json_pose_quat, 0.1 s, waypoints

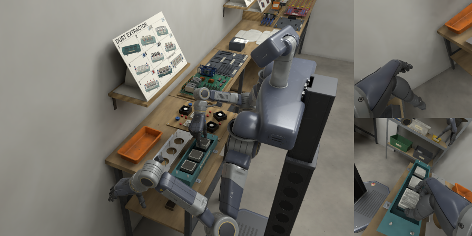R 338 -60 62, -24 1 -97, 0 100 0, 33, tips 16 16 125, 15 82 125, 7 45 63, -10 43 56, -22 42 51. L 416 467 153, 0 0 -100, -100 0 0, 96, tips 15 12 123, 21 -106 124, 4 -106 125, -13 -107 122, -28 -104 102. Base. Camera -69 1030 1064, 36 -72 -59, -90 -45 -1
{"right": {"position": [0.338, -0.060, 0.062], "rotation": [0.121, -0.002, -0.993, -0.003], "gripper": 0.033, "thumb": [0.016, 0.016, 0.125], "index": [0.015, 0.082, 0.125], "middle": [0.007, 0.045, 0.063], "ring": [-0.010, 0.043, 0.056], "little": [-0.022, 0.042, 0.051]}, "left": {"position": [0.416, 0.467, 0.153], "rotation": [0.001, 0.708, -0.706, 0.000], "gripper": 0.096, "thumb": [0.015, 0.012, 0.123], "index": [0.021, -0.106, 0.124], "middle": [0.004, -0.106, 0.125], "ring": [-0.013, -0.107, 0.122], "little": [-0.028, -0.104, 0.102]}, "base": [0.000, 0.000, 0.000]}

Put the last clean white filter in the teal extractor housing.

{"right": {"position": [0.339, -0.062, 0.058], "gripper": 0.017, "thumb": [0.016, 0.029, 0.122], "index": [0.016, 0.069, 0.124], "ring": [-0.010, 0.042, 0.056]}, "left": {"position": [0.416, 0.466, 0.154]}}
